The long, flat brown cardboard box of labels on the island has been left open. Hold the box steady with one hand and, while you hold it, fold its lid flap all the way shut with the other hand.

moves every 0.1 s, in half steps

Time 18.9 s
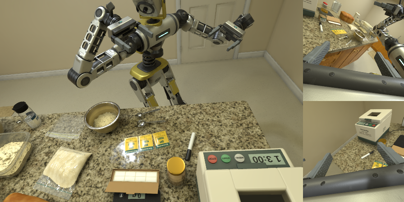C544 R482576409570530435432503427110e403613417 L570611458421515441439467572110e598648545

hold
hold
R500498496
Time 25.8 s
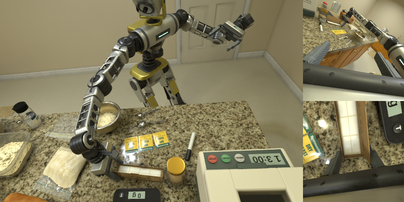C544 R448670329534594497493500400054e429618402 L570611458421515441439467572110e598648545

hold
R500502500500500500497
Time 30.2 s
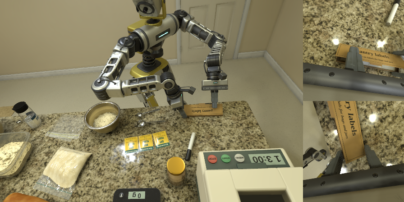C544 R522670400534594497493500400052e431622402 L556662396495576436400500508000e582634498

L501528517
L500526511
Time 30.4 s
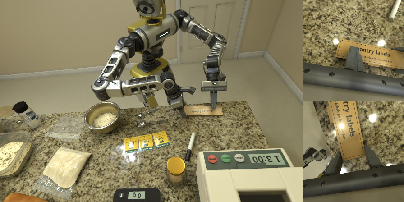C544 R522670400534594498493500400051e431622402 L556665398495577436400500508000e583636500

L501524506
L502526504
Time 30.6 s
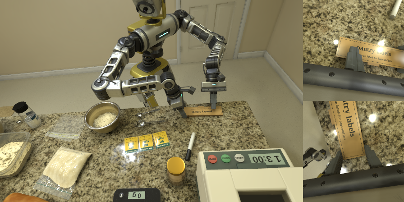C544 R522670400534594497493500400052e431622402 L556666398495576435400500508000e584637500

L502522504
hold
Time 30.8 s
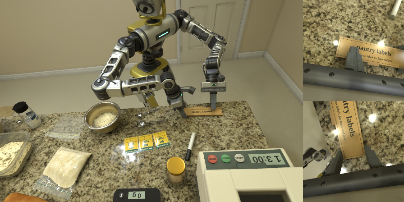C544 R522670400534594497493500400052e431622402 L556667398495575434400500508000e584637501

hold
L505496507506500499516
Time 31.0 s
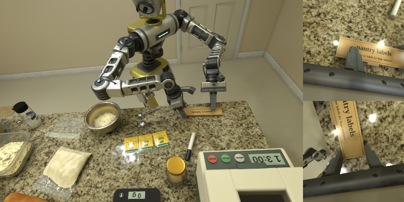C544 R522670400534594497493500400052e431622402 L556667398495575434400500508000e584638501

R500500500 L511468515506500499540
R495486498 L522436525
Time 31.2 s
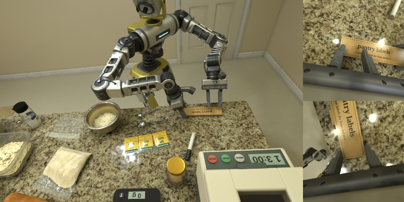C544 R522670400534594498493500400052e431622402 L558662401495577436400500508040e585636501

R486468493 L534422538500500500523
R466458482 L543428549
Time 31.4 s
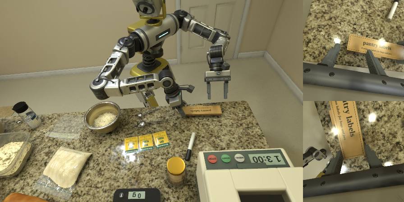C544 R520666399534594497493500400052e430621402 L562653405495576436400500508063e589632504

R444460472 L546440554501500502514
R428468464 L541454548
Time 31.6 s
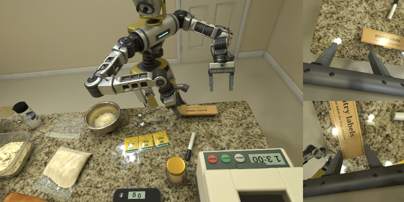C544 R513662395534594497493500400052e424618404 L567647411495577436400500508077e594630509

R418476457 L531466537
R414486453 L517484519
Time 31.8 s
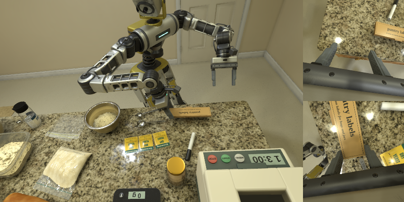C544 R503659390534594497493500400052e417616408 L570644415494577436400500508077e596628513

R416490452
R417494449
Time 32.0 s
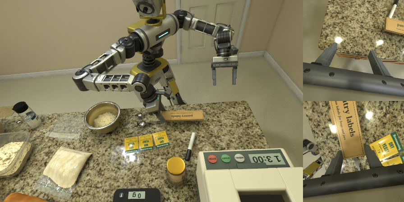C544 R494659385534594498493500400052e410614412 L570644415494577436400500508077e597628513

R417494449 L500500500
R418496447 L500500500
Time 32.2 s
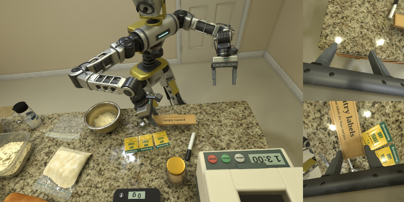C544 R485658379534594497493500400052e405612416 L570644415494577436400500508077e597628513

R419498444
R422500440
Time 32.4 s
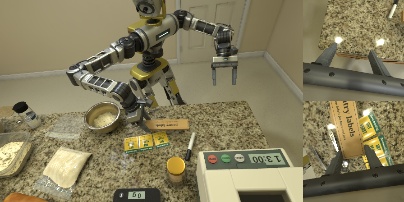C544 R476658372534594498493500400052e402611419 L570644415494577436400500508077e597628513

R423502440
R426504436
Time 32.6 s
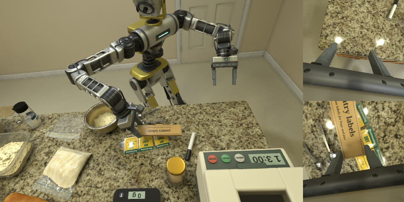C544 R467658365534594498493500400052e400610420 L570644415494577436400500508077e597628513

R427504434500500500500
R432506429
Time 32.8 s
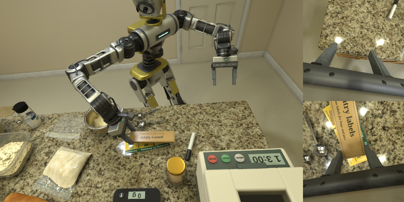C544 R459658358534594498493500400052e401610420 L570644415494577436400500508077e597628513

R435508426
R444512422
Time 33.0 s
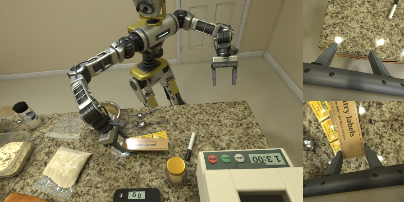C544 R452659349534594498493501400052e403612417 L570644415494577436400500508077e597628513

R451518419
R464524422e564514452
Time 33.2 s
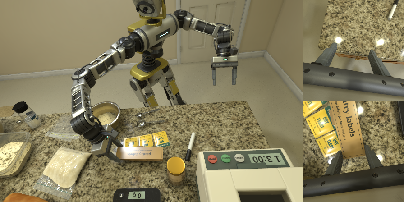C544 R447662341535594498493501400052e409614413 L570644415494577436400500508077e597628513

R475528428e577510451
R489530444
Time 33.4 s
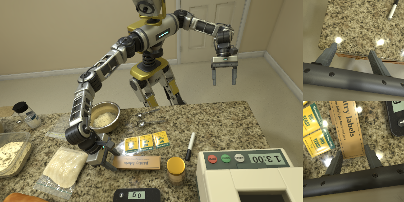C544 R445665333535594498493501400052e417615407 L570644415494577436400500508077e597628513

R498532461
R501528478
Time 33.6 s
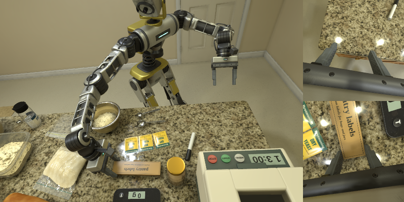C544 R445668330535594498493501400052e425616404 L570644415494577436400500508077e597628513

R501520488
R500512496
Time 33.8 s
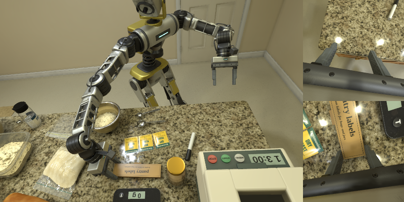C544 R445670329534594498493500400052e428617403 L570644415494577436400500508077e597628513

hold
hold
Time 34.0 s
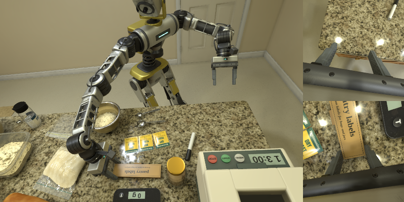C544 R445670329534594498493500400052e428617403 L570644415494577436400500508077e597628513

R499502498500500500512
hold
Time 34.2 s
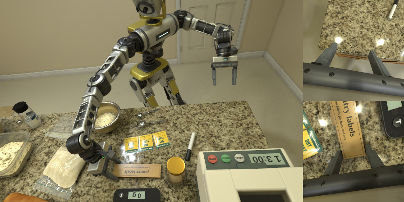C544 R445670329534594498493500400063e428617402 L570644415494577436400500508077e597628513

hold
R502502499
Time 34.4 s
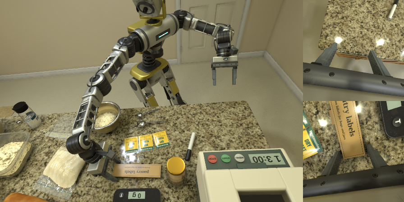C544 R445670329534594498493500400063e428617402 L570644415494577436400500508077e597628513

R502500499500500500504
R500486500
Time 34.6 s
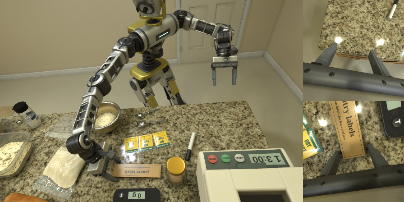C544 R445670329534594498493500400067e428617402 L570644415494577436400500508077e597628513

R498468501500500500505
R496448506
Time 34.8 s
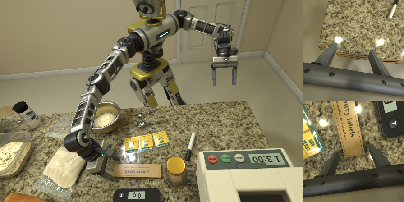C544 R445665329534594497493500400072e428616403 L570644415494577436400500508077e597628513

R493436510500500500505
R488428516
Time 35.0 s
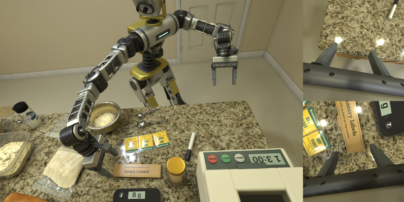C544 R444658330534594497493500400077e425613403 L570644415494577436400500508077e597628513

R485426522500500500503
R484432524
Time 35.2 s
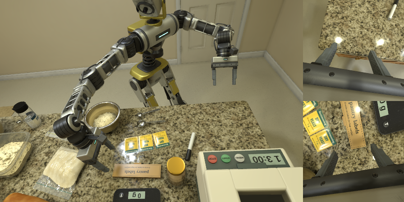C544 R442650333534594497493500400080e421611405 L570644415494577436400500508077e597628513

R486444523
R491468515
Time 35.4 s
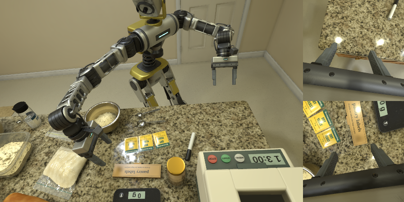C544 R441644335534594497493499400080e418610407 L570644415494577436400500508077e597628513

hold
hold
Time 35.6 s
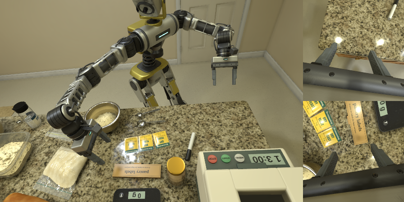C544 R440644336534594497493500400080e418609407 L570644415494577436400500508077e597628513

hold
R500500500
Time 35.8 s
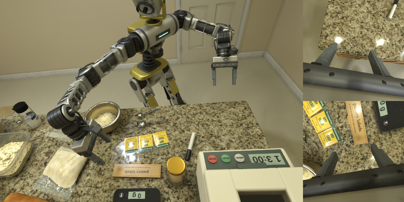C544 R440644336534594497493500400080e418609407 L570644415494577436400500508077e597628513

hold
hold
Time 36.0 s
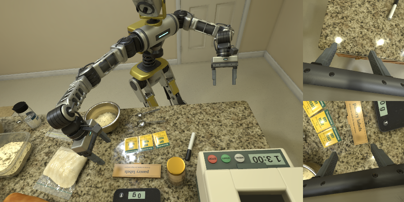C544 R440644336534594497493500400080e418609407 L570644415494577436400500508077e597628513

hold
hold
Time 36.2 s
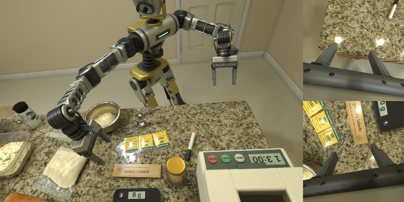C544 R440644336534594497493500400080e418609407 L570644415494577436400500508077e597628513

done
